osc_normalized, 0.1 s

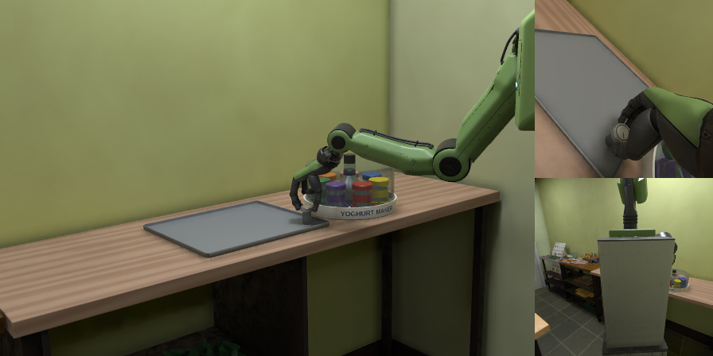R 639 -277 56, 0 0 -100, 94 -33 0, 34, tips 15 22 124, 24 71 125, 6 71 126, -10 40 66. Base. Camera 235 1378 496, 29 -93 -21, -96 -29 -3

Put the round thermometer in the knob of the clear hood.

[0.000, 0.000, 0.000, 0.000, 0.000, 0.000, 0.68, 0.000, 0.007, 0.000, 0.000, -0.011, 0.000, 0.000, -0.014, 0.000, 0.000, 0.000, 0.000, 0.000, 0.000, 0.000]
